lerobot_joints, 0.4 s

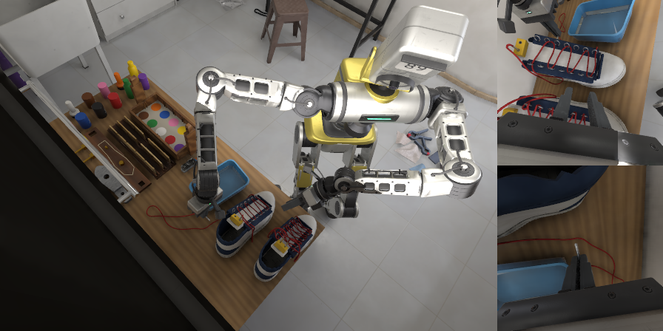R joints 40 102 -62 104 86 -61 -39, 319 -545 848, 12 -12 -98, 71 -68 17, 3. L joints 99 -10 -108 95 69 -31 -21, 317 -264 917, 9 -69 -72, -58 55 -60, 28. Torso joints 370. Base. Camera 692 -449 1859, -49 5 -87, 2 100 5
{"right_j1.pos": 40.4, "right_j2.pos": 102.3, "right_j3.pos": -62.5, "right_j4.pos": 104.4, "right_j5.pos": 85.6, "right_j6.pos": -60.7, "right_j7.pos": -38.9, "right_grip.pos": 3, "left_j1.pos": 98.6, "left_j2.pos": -10.4, "left_j3.pos": -107.5, "left_j4.pos": 94.8, "left_j5.pos": 69.3, "left_j6.pos": -31.1, "left_j7.pos": -20.5, "left_grip.pos": 26, "t1.pos": 370.1, "forward.pos": 0.0, "left.pos": 0.0, "turn_left.pos": 0.0}

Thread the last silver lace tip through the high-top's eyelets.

{"right_j1.pos": 40.9, "right_j2.pos": 109.1, "right_j3.pos": -65.0, "right_j4.pos": 114.9, "right_j5.pos": 83.5, "right_j6.pos": -56.6, "right_j7.pos": -33.4, "right_grip.pos": 0, "left_j1.pos": 98.7, "left_j2.pos": -10.3, "left_j3.pos": -107.5, "left_j4.pos": 94.9, "left_j5.pos": 69.2, "left_j6.pos": -31.2, "left_j7.pos": -20.4, "left_grip.pos": 26, "t1.pos": 369.9, "forward.pos": 0.0, "left.pos": 0.0, "turn_left.pos": 0.0}
